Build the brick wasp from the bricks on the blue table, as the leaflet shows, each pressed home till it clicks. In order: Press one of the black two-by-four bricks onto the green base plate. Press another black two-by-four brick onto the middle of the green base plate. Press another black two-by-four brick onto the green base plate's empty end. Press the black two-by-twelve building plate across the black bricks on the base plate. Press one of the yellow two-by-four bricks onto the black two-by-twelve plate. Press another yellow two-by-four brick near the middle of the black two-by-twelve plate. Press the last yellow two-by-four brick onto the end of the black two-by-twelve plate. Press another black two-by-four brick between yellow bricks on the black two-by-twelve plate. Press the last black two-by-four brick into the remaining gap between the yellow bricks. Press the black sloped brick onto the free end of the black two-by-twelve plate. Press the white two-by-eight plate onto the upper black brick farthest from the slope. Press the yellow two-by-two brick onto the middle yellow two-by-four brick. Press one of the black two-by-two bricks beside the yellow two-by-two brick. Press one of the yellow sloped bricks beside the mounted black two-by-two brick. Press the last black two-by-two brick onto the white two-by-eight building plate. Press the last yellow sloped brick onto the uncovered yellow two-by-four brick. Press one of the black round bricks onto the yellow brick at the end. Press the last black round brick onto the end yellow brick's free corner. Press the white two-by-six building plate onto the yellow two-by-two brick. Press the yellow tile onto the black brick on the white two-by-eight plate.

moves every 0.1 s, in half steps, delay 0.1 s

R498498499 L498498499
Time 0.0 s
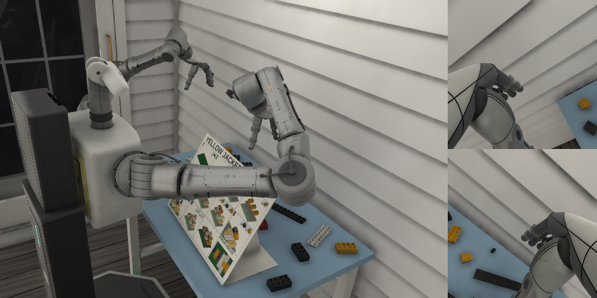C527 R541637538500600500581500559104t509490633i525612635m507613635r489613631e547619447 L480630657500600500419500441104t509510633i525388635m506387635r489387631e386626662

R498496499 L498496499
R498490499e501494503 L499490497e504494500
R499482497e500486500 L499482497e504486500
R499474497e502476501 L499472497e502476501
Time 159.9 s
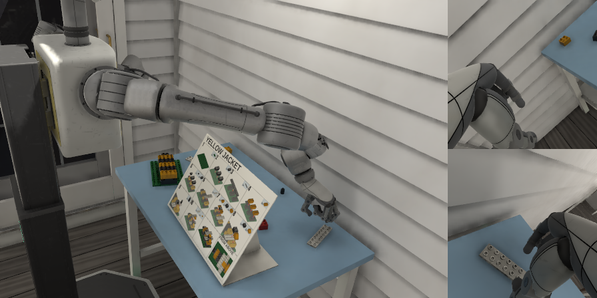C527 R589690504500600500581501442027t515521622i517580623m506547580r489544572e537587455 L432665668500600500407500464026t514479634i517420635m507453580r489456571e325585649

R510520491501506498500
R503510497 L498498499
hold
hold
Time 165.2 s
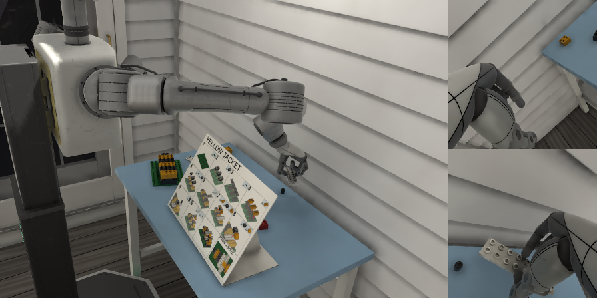C527 R567672546500600503600500500014t516530622i518572623m507548569r489546562e538577469 L432665669500600500407500464026t514479634i517420635m507453580r489456571e325585649

R449498592504460502500
R451498588504460502500t500504499
R452498586504460502500t500504499
R452498586504460502500t500504499
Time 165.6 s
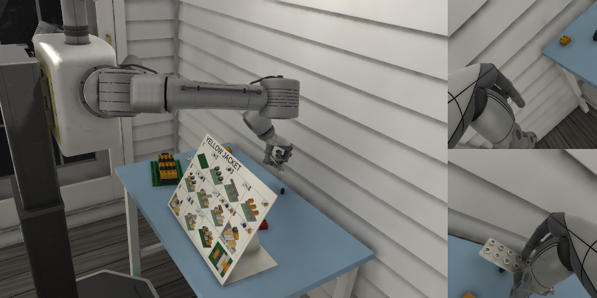C527 R557672565499600504596500528014t516530622i518572623m507548569r489546562e537578480 L432665669500600500407500464026t514479634i517420635m507453580r489456571e325585649

R452498586503458499500t500504499
R450498585503460499500t500504499
R443498580504460502500t500504499
R435498573503460503500t500504499
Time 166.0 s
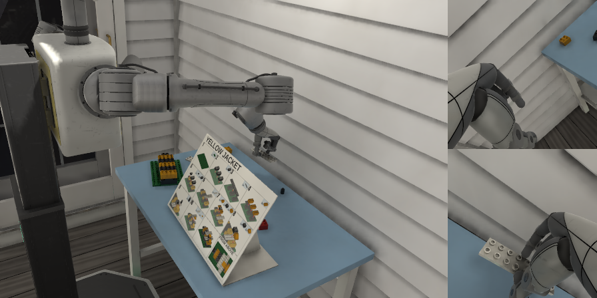C527 R547673584498600504584500555014t516530622i518572623m507548569r489546562e535580491 L432665669500600500407500464026t514479634i517420635m507453580r489456571e325585649

R423498557504460502500t500504499
R410498541504460502500t499504499
R401498520504460502500t499504499
R398498501501460503500t499504499
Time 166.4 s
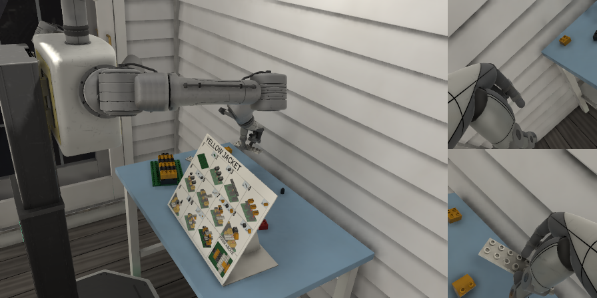C527 R531672597495600504565500576014t516530622i518572623m507548569r489546562e533581499 L432665669500600500407500464026t514479634i517420635m507453580r489456571e325585649

R396498485501460503500t499504499
R393498476501460503500t499505499
R391498470501460503500t499505499
R387500469500460504500t499505499
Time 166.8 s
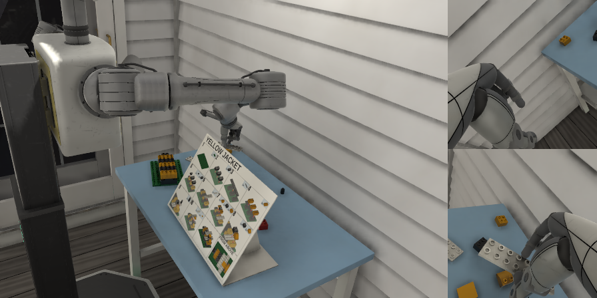C527 R510672596493600503541500591014t516530622i518572623m507548569r489546562e533580500 L432665669500600500407500464026t514479634i517420635m507453580r489456571e325585649

R387500469500460504500t499504499i501495499
R388500467500462504500t499504499
R388500467499464502500t499505499
R386500466499466502500t499505499e485498537
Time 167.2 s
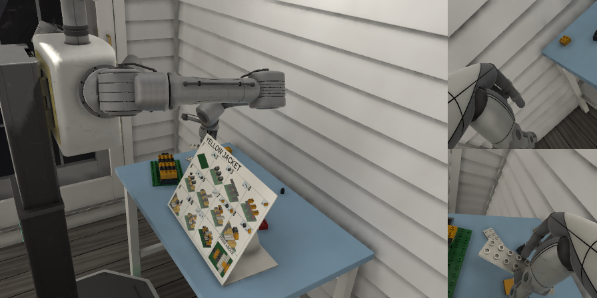C527 R487673590491600502514500599013t516530622i518571624m507548569r489546562e532581501 L432665669500600500407500464026t514479634i517420635m507453580r489456571e325585649

R389506470499468502500t499505498e484508539
R393516471498470504500t499505498e482524538
R411530474498474504500t499505498e481532535
R435542480499480502500t499505499
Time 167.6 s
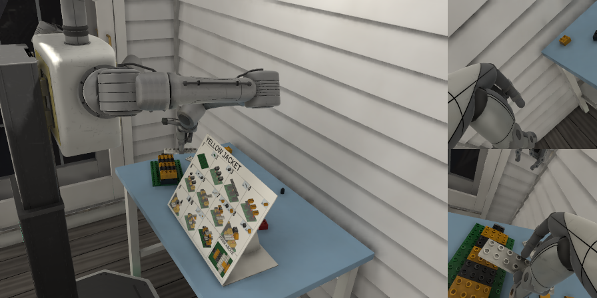C527 R464674584490599499491500600013t516531622i518571624m507548569r489546562e529583508 L432665669500600500407500464026t514479634i517420635m507453580r489456571e325585649

R460548486499486502500t499505499
R481546492500492500500t499505499
R494528498502496501500t499505499
R499514497t499505499
